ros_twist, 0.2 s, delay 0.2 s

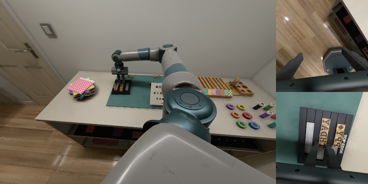R 586 -509 35, 0 0 -100, 83 56 0, 23. L 579 218 263, 0 0 -100, 0 -100 0, 128. Base. Head -55 46. Camera 102 -67 590, 40 -57 -72, -82 -57 0

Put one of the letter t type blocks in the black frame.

right_twist: {linear: {x: 0.003, y: -0.001, z: -0.002}, angular: {x: 0.00, y: 0.00, z: 0.00}}
right_gripper: {position: 0.038}
left_twist: {linear: {x: 0.000, y: 0.000, z: 0.000}, angular: {x: 0.00, y: 0.00, z: 0.00}}
left_gripper: {position: 0.128}
cmd_vel: {linear: {x: 0.000, y: 0.000}, angular: {z: 0.00}}
head: {pan: 0.00, tilt: 0.00}
